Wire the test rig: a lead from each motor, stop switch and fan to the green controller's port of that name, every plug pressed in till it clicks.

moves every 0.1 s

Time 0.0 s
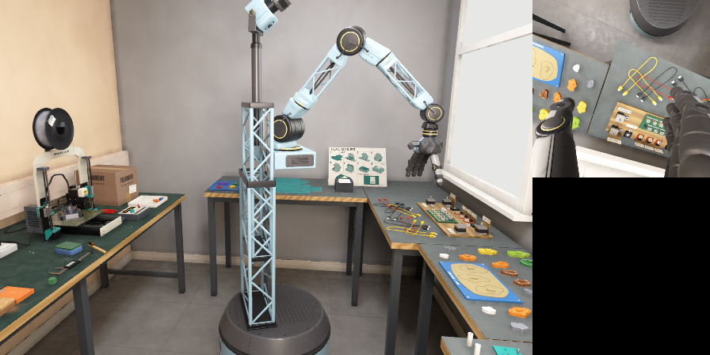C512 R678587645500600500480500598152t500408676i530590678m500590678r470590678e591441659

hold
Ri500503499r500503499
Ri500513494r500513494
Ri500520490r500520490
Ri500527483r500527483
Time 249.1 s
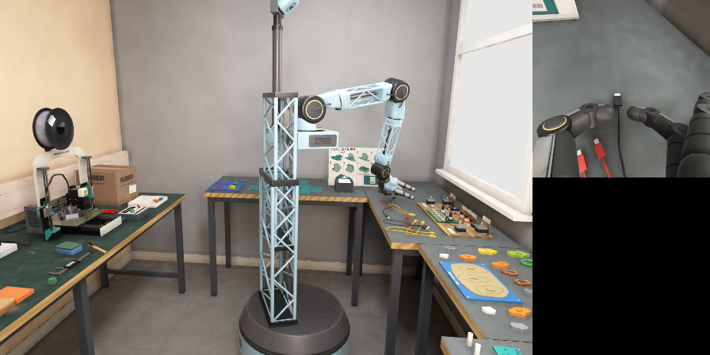C512 R702652808551567554579487441018t500478658i530623658m500519660r470624657e671491746

R506518510
R506520509500499500500
R504515506
R501509502
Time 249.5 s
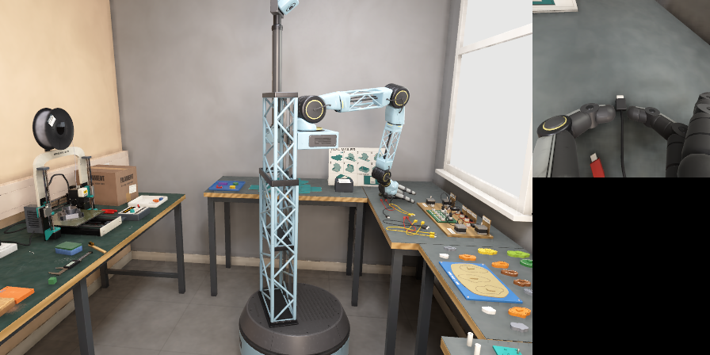C512 R703658812550567555580488442017t500479656i530623658m500519660r470625656e672499747

Rr500499501
Rt500499502
hold
Rt500498503
R501503500
Rt500499503i500501499m500498500r500499501
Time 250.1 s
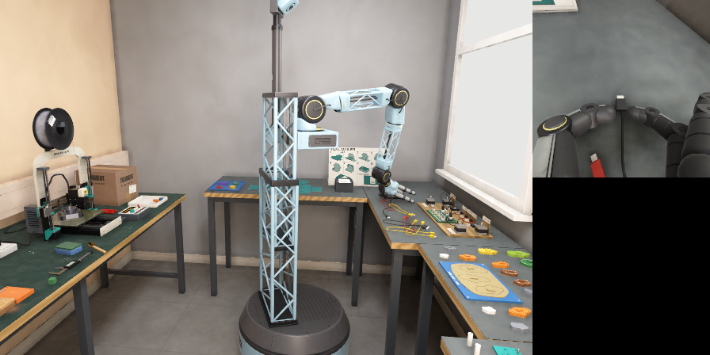C512 R703658812550567554580488442016t500479656i530623658m500519660r470625656e672499747

R501503500t500503502m500495500
Rm500495500
Rt500503501i500502498m500495500
Rt500500501m500499500
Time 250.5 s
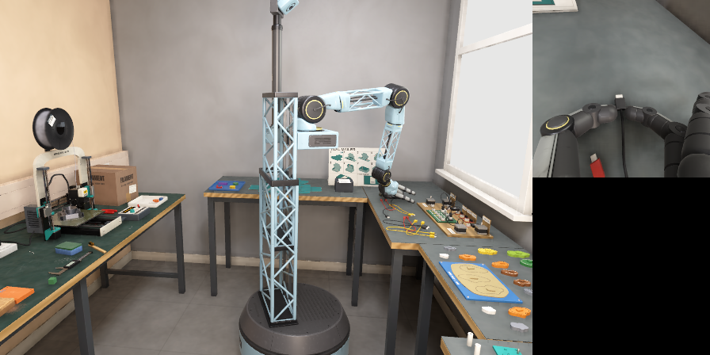C512 R703658812550567555580488442010t500482657i530622659m500515661r470625656e672499747

Rt500501499i500501499m500494496r500497503
Ri500499500m500493496r500494505
Rt500503499i500498501m500492496r500493506
R500502499t500504499i500499501m500492496r500493506
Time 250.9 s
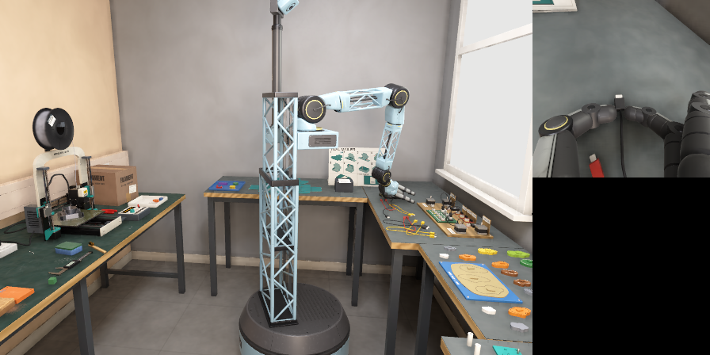C512 R704658812550567554580487441010t500481657i530617664m500514660r470623658e672499748

R500499500t500505499i500501499m500491496r500493506
R500495500t500506498m500491495r500492506
R499488500
R500484500t500508496i500497502m500489494r500493505
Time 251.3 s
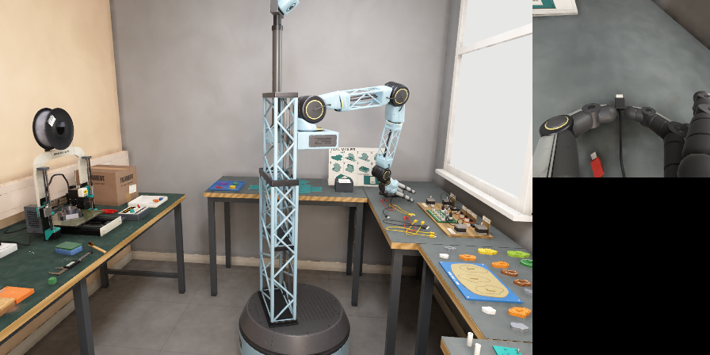C512 R704655812550567554580487442009t500481658i530618663m500514660r470616664e672496747

R500488500i500495504m500488494r500494504
Rt500509496i500492506r500493505
Ri500492505m500487493r500492505
Rt500509495i500493505m500486492r500492505
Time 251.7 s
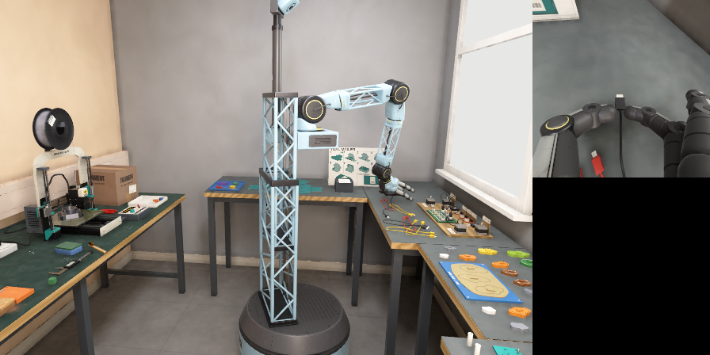C512 R704653812550567554580487442009t500481658i530609669m500514661r470607670e672493747

Ri500493504r500492505
R501499501i500493504r500492505
R505493511502499499500r500492504e498497504
R510485523504498498500i500495503r500495502
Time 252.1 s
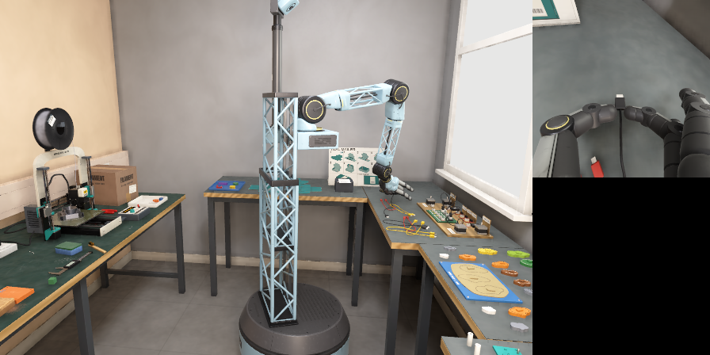C512 R705651815550566556581488442009t500481658i530602673m500514661r470598675e671493747

R514479532506496495500
R515474535509494492500i500496502r500498501
R514469533511493490500t500510494i500498500m500484491
R512465529512493490500t500512493i500499500m500482489
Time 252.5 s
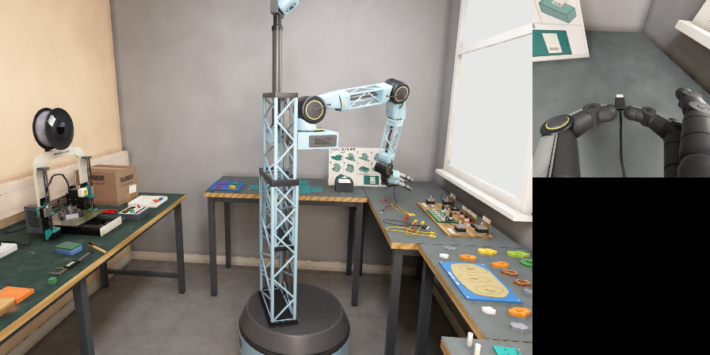C512 R711639830552552568584485447009t500481658i530597675m500514661r470595676e671492746

R509459524511492490500t500513492i500498501m500480488e502495490
R506456517510492490500t500514491i500498501m500478487r500501499e501489489
R502453511509492491500t500515491i500499500r500502499e500483487
R500452504507493492500i500502499m500477486r500504498e498477486
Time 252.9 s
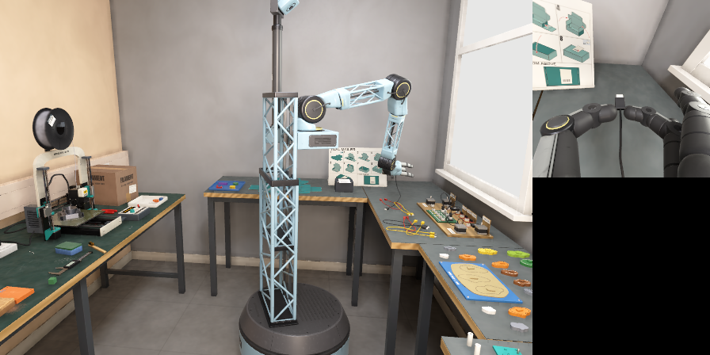C512 R713619837549535580587481455009t500482658i530596676m500514661r470596676e672487742

R498451498505493493500t500516490i500504498m500476485e495468485
R496450493502492495500r500503499e493464481
R495451487499492497500t500516489m500475483e489456480
R495452482497493499500e484450480
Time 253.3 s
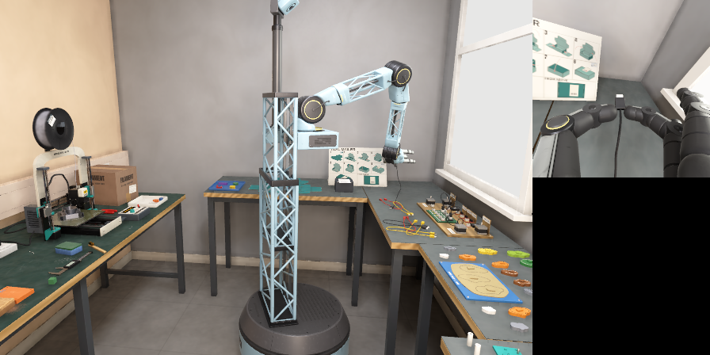C512 R711598833543531585590475464009t500482658i530599674m500514661r470600674e668471735

R494453480494492501500t500517488i500499500m500474482r500499500e479446479
R493455478492491503500e475444477
R493455478490491505500t500518488i500498501m500472481r500498501
R495455479489492506500
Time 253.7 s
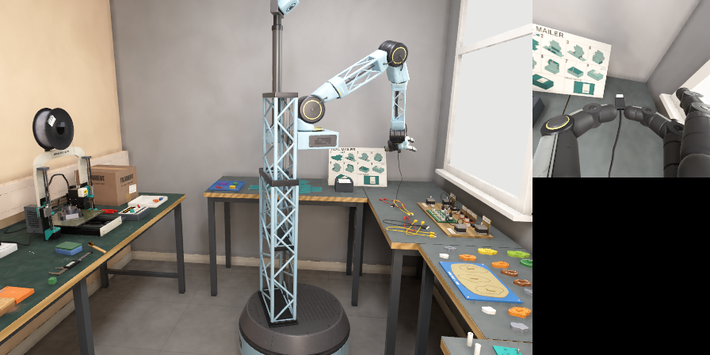C512 R708578824531543585595476478009t500482658i530598675m500514661r470598675e658447726

R496459484489493506500
R498463488490493506500t500519487i500498501m500471480r500498501
R500466491490494506500
R501467495491495505500e473472500
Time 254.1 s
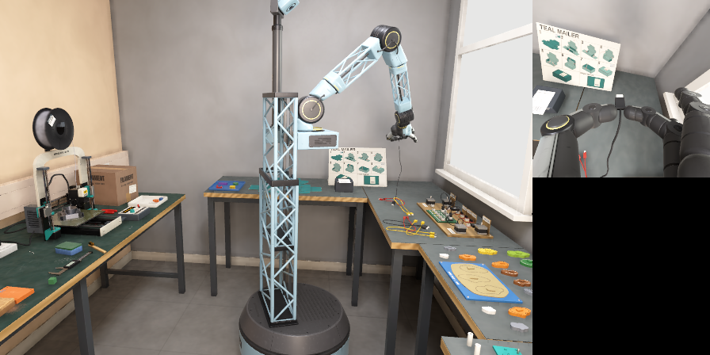C512 R707563819519557580598481490009t500482658i530596676m500514661r470596676e645430718

R502467499491495505500e472473513
R502468502492495505500i500499501r500498501e471476525
R503469503493496505500e473479527
R502477503495497503500
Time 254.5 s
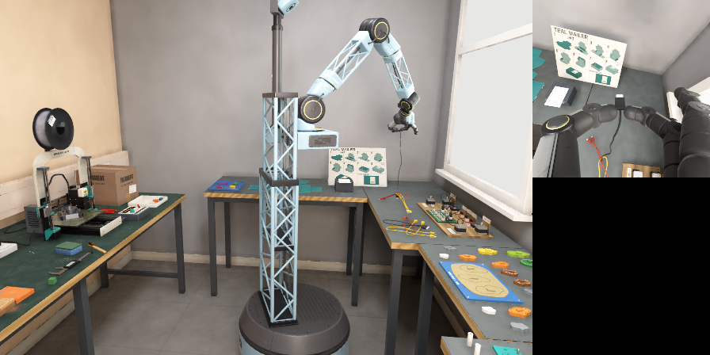C512 R708550820510566574599487498009t500482658i530596676m500514661r470595676e634420726

R502488501497499501500
Rt500518487i500499500m500473481r500499500
Rt500515490i500497501m500478486r500497501
Rt500512492i500496502m500483490r500495502
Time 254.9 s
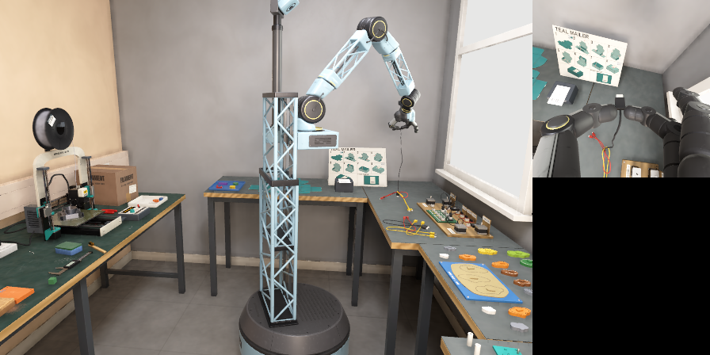C512 R708549820510568573599488498009t500482658i530593677m500514661r470593677e631418728

Rt500510493i500497501m500486492r500497501
R500500500i500499500r500499500
Ri500501499r500502499
hold
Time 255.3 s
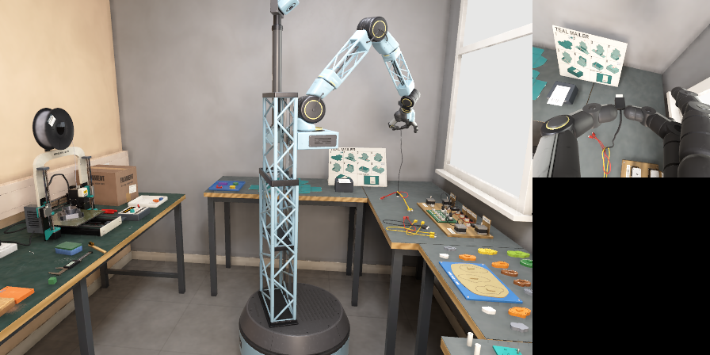C512 R708549820510568573599488498009t500482658i530592677m500514662r470592677e631419728

hold
Rt500510494i500502499r500502499
hold
hold
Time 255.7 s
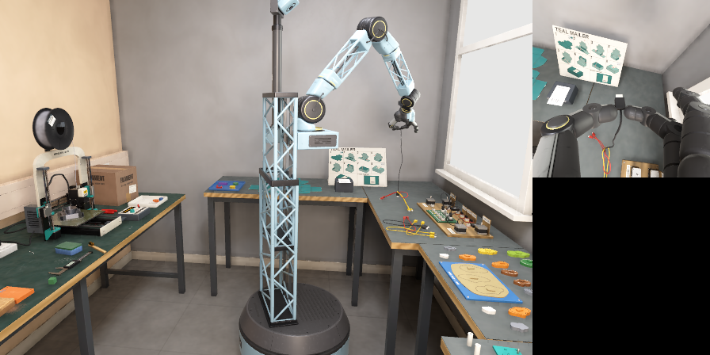C512 R708549820510568573599488498009t500482658i530594676m500514662r470594676e631419728

hold
R501502500
R507512499502498498500
R515523498504495495500
